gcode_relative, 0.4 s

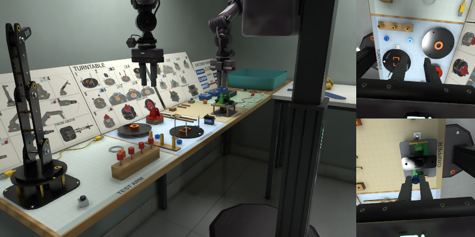R 293 -102 143, 1 0 -100, -100 0 -1, 15. L 382 333 214, -1 0 -100, 100 0 -1, 34. Base. Camera -246 1094 387, 53 -79 -30, -84 -55 -1

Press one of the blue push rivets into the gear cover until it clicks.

T1 G91 G1 X-42.4 Y-13.7 Z-33.6 A0.0 B0.0 C0.0 S0.0
T2 G91 G1 X-0.3 Y-0.1 Z0.2
